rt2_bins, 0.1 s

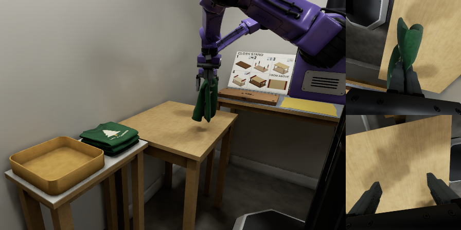R 550 -230 871, 0 0 -100, -100 0 0, 94. L 458 3 967, 2 -21 -98, 99 14 0, 8. Base. Camera 127 920 1149, 46 -82 -34, -87 -50 4

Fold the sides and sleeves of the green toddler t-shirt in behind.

0 128 128 128 128 128 128 0 129 130 129 128 128 138 223 128 128 128
